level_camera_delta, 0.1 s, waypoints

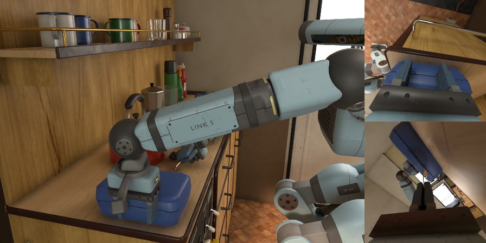R 6 351 786, -35 12 -93, 49 87 -7, 3. L -97 363 534, 3 99 10, -96 0 27, 56. Camera 1212, 0 29 96, 100 0 0

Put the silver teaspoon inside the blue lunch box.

R502504506503499505497 L500500501
